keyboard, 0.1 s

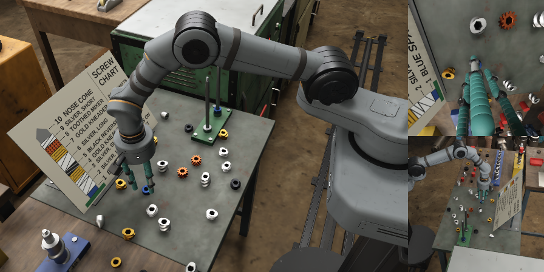R -179 802 617, 2 100 0, 96 -2 27, 43. Base. Camera 841, 0 70 71, 100 1 0

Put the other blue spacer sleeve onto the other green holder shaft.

> a1 f1
